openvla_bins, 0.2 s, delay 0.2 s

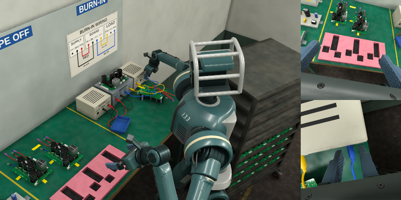R -21 -163 2226, -32 61 72, 56 -50 66, 28. L -115 211 1220, -69 14 71, 59 -47 66, 110. Base. Camera 2116, 6 -78 -62

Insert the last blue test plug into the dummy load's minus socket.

144 119 99 134 132 123 72 128 128 128 128 128 128 255 128 128 128
